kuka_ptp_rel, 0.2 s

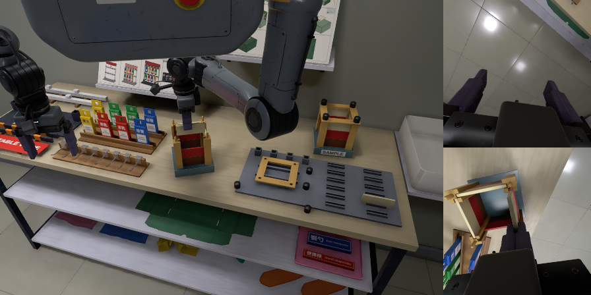R joints -7 -2 -25 101 -40 -97 150, 320 -31 990, 0 0 -100, -100 -7 0, 5. L joints 47 82 -104 139 -49 -43 130, 150 320 1050, 0 0 -100, 0 -100 0, 94. Torso joints 687. Base. Camera -544 -45 1555, 79 -9 -61, -12 -99 -1

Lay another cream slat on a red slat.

R: PTP_REL {A1 0.79, A2 1.35, A3 -1.12, A4 -1.92, A5 0.41, A6 2.23, A7 0.48}
R: GRIP(0.0)
